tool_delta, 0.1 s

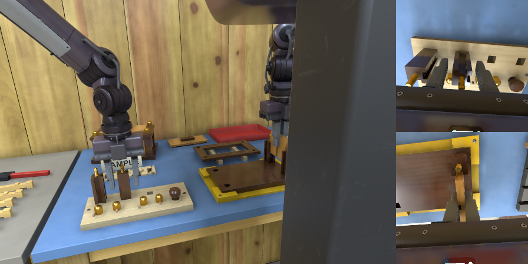R 226 246 680, 0 100 0, 97 0 25, 9. L -196 293 556, 0 100 0, 97 0 25, 46. Base. Camera 351, -1 29 96, 100 4 0

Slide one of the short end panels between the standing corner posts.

R500500520500500500491 L500500500500500500500 B500500500
